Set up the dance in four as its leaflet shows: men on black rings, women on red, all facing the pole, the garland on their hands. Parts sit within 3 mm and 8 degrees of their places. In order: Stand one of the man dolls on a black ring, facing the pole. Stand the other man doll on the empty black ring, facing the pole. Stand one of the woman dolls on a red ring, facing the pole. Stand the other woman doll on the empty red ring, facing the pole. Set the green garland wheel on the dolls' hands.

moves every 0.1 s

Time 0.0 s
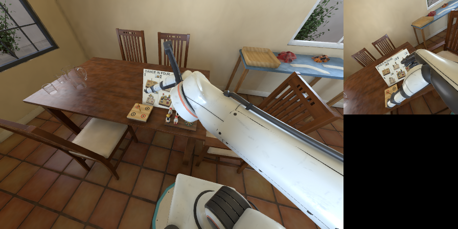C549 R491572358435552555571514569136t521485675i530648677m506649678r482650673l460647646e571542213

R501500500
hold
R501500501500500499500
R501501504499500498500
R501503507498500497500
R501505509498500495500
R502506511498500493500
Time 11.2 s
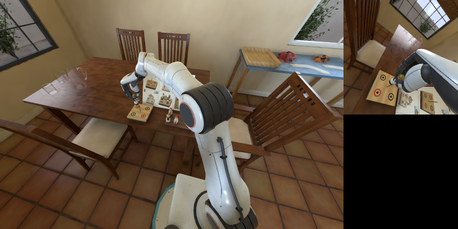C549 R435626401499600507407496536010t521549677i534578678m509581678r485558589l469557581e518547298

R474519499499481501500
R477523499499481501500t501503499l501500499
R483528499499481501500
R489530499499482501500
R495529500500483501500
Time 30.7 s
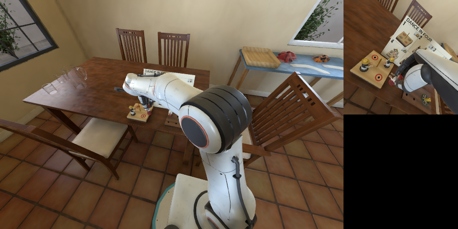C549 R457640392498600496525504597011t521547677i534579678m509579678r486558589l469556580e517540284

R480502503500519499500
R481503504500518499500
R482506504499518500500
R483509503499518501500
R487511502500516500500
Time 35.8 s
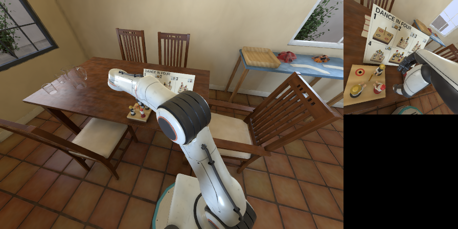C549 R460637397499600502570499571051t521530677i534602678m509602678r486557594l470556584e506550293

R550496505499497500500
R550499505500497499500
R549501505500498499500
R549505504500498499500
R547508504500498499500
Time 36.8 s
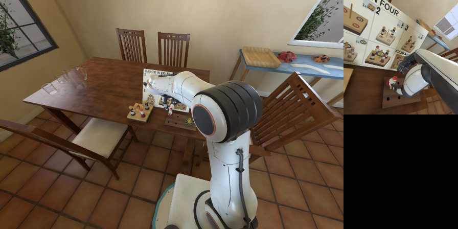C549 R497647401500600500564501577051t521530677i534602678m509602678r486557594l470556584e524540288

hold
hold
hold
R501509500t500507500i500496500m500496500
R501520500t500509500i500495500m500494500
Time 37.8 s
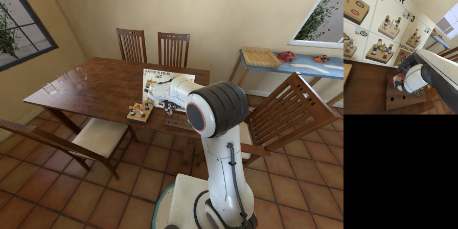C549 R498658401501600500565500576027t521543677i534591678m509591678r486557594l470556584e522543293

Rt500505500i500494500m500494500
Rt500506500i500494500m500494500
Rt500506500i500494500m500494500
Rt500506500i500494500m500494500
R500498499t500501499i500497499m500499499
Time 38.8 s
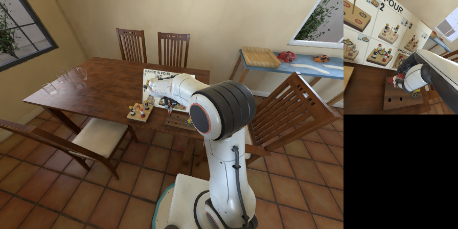C549 R496650403501600500561500579012t521550676i534584678m509583678r486557590l469556581e523541290

R480466520500489500500
R470471526500488500500
R464480528500487501500
R460486528501487501500
R458490527501487501500
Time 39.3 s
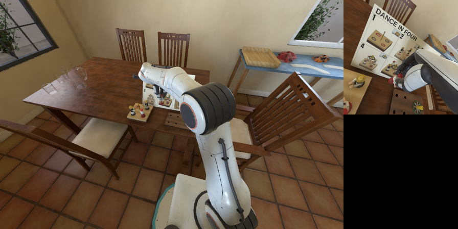C549 R481638416501600499543500590012t521550676i534584678m509583678r486558590l469556581e518546296

R456493525501488501500
R455495523501488501500
R453497519501487501500
R451498515502487501500
R450500510502488502500
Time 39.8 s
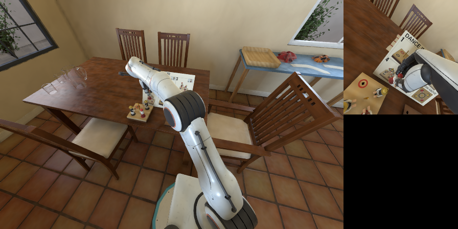C549 R453636428502600499519500598012t521550676i534584678m509583678r486558590l469556581e508560307

R450502505501488502500
R451506496501487501500
R454510488501487501500
R466515480501489502500
R480519477501491502500
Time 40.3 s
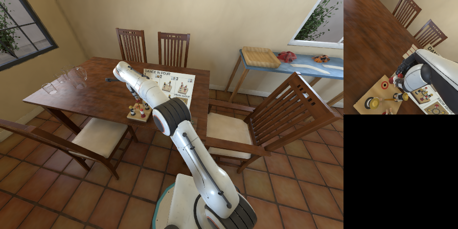C549 R432641425502600500498501600012t521550676i534584678m509583678r486558590l469556581e499569309

R492519483501494502500
R497515490501497501500
R500509496500499501500
hold
R502499499
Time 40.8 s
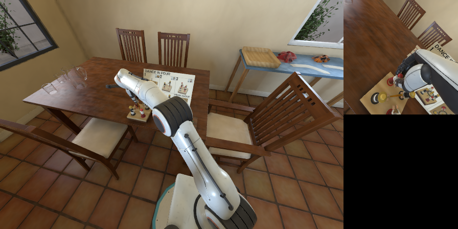C549 R429648421500600500492500600012t521550676i534584678m509583678r486558590l469556581e500565307

hold
R501498498500500500500
R500499499500501498500
R499500499500501497500
R499501499500501496500
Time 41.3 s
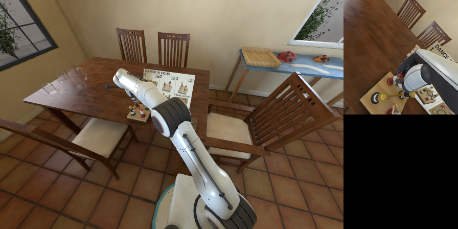C549 R429649421503600500493500600012t521550676i534584678m509583678r486558590l469556581e499567307

R500500500499502496500
R500502500
R500503499
R501503498
R501503499
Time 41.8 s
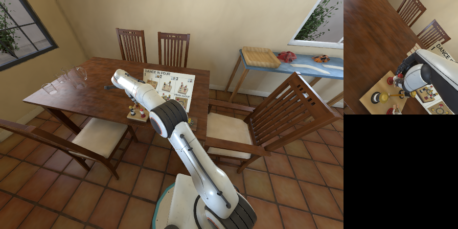C549 R429650421506600499495501600012t521550676i534584678m509583678r486558590l469556581e497570308

R500504499
R501505499
R501504499
R501503499
hold
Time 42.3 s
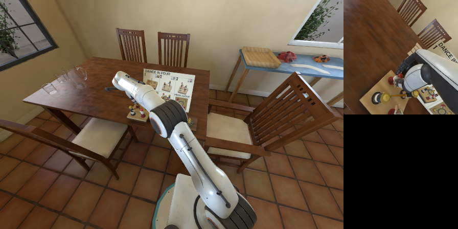C549 R429653421506600499494501600011t521550676i533583678m509583678r486558590l469556581e496571309

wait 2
Rt500501500i500499500
Rt500499500i500500501m500500501
Ri500501500m500501500
Rt500498500i500502500m500502500
Rt500498500i500503499m500503499
Rt500497500i500503500m500504500
Rt500492500i500508500m500509500r500500502l500500501
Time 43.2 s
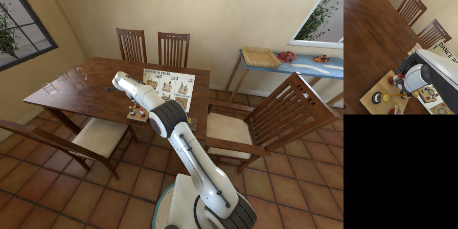C549 R429653421506600499494501600018t521547676i534587678m509586678r486558590l469556581e496571309

Rt500487500i500512500m500513500r500500503l500500502
Rt500485500i500514499m500514500l500500503
Rr500499502l501500502
Ri500505500
Rl501500501
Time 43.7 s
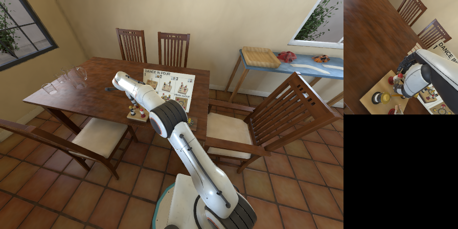C549 R429653421506600499494501600050t521531676i534602678m509602678r486557593l470556584e496571309

hold
hold
R501493499
R501483498
R501473498
R501469498
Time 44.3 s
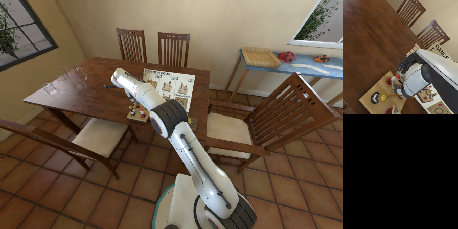C549 R429647421506600499495501600051t521530676i534603678m509602678r486557593l470556585e497569308

R500474499
R500487499
R501497499
hold
hold
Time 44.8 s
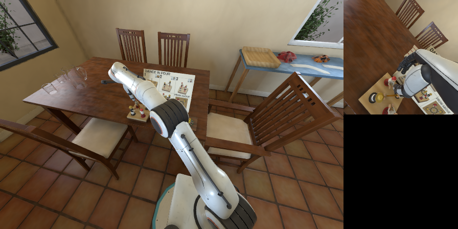C549 R429641421506600499494501600051t521530676i534603678m509602678r486557593l470556585e497569308

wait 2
Rt500495501i499507501m499495497
Rt500482503i496522503m498476481
Rt501470502i493531502m498463456
Rt501465499i493535497m500467444
Rt501471496i492524495m501484454
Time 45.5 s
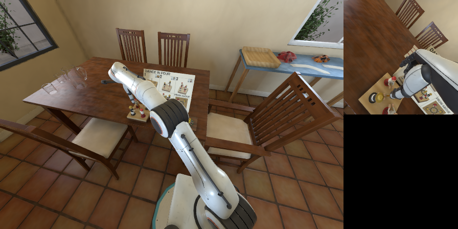C549 R429641421506600499495501600078t521501679i527635680m507565634r486557593l470556585e497569308

hold
Rm501499491
Rm501501494
R501497498t500503501i500497501
R506490497500498502500t500509502i500492502
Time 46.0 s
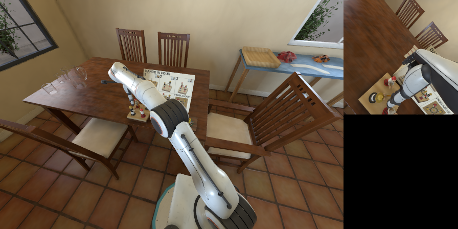C549 R429641421506600499495501600099t522485675i522648676m509561607r486557593l470556585e497569308

R514484495500496505500t500514501i500489501
R527484492500494507500t499513500i499489500
R537490488499493509500t499510500i499489500
R545496485499493510500t500510500i500487500
R550499484498492510500t500513500i500487500
